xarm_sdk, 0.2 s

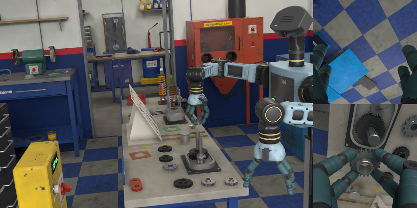R 417 -230 996, 0 -1 -100, 98 18 0, 23, tips 19 -19 130, 19 20 131, -19 18 131, -19 -18 130. L 413 490 1001, 0 0 -100, -77 64 0, 110, tips 19 63 131, 19 -63 131, -19 -63 131, -19 63 131. Base. Camera 890 1454 1517, -16 -96 -24, -98 18 -7
right.set_servo_cartesian([417.3, -229.8, 995.7, -179.9, 0.7, 100.5])
right.set_gripper_position(174)
right.move_thumb(19.2, -19.0, 130.0)
right.move_index(18.6, 20.0, 130.7)
right.move_middle(-18.6, 18.2, 130.7)
right.move_ring(-18.6, -18.1, 130.4)
left.set_servo_cartesian([412.8, 490.4, 1000.9, 180.0, -0.2, -130.1])
left.set_gripper_position(835)
left.move_thumb(18.6, 62.9, 131.4)
left.move_index(18.6, -63.1, 131.2)
left.move_middle(-18.6, -63.3, 131.2)
left.move_ring(-18.6, 63.1, 131.2)
base.move(0.0, 0.0, 0.0)

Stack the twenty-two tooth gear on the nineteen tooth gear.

right.set_servo_cartesian([430.5, -160.3, 987.3, -179.9, 0.3, 102.5])
right.set_gripper_position(60)
right.move_thumb(18.6, -7.8, 125.9)
right.move_index(18.6, 0.5, 123.2)
right.move_middle(-18.6, 0.2, 123.3)
right.move_ring(-18.6, -0.9, 123.7)
left.set_servo_cartesian([412.8, 490.8, 1000.7, 180.0, -0.2, -130.1])
left.set_gripper_position(839)
left.move_thumb(18.6, 63.5, 132.0)
left.move_index(18.6, -63.9, 131.3)
left.move_middle(-18.6, -63.2, 131.3)
left.move_ring(-18.6, 63.8, 131.0)
base.move(-0.1, -0.2, 0.0)
